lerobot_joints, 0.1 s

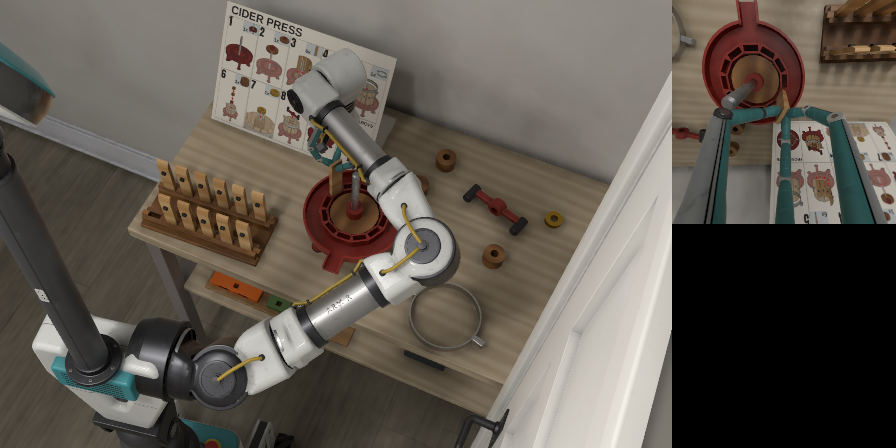R joints 127 52 -106 105 112 -92 1, 577 -264 200, 2 4 -100, 64 77 4, 3, tips 0 -11 197, 4 5 197, -3 5 197. Torso joints 298. Base. Camera -350 -495 1595, 49 12 -87, 23 -97 -1
{"j1.pos": 126.6, "j2.pos": 51.7, "j3.pos": -106.4, "j4.pos": 104.8, "j5.pos": 111.7, "j6.pos": -91.7, "j7.pos": 0.6, "grip.pos": 2, "thumb_x.pos": 0.0, "thumb_y.pos": -11.1, "thumb_z.pos": 197.1, "index_x.pos": 3.6, "index_y.pos": 5.1, "index_z.pos": 197.3, "middle_x.pos": -2.8, "middle_y.pos": 5.2, "middle_z.pos": 197.4, "t1.pos": 297.9, "forward.pos": 0.0, "left.pos": 0.0, "turn_left.pos": 0.0}

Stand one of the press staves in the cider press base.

{"j1.pos": 126.2, "j2.pos": 51.9, "j3.pos": -106.6, "j4.pos": 105.2, "j5.pos": 111.4, "j6.pos": -91.3, "j7.pos": 0.7, "grip.pos": 39, "thumb_x.pos": 0.0, "thumb_y.pos": 27.4, "thumb_z.pos": 178.0, "index_x.pos": -39.3, "index_y.pos": -23.4, "index_z.pos": 166.2, "middle_x.pos": 39.9, "middle_y.pos": -23.3, "middle_z.pos": 165.7, "t1.pos": 297.9, "forward.pos": 0.0, "left.pos": -0.1, "turn_left.pos": 0.0}
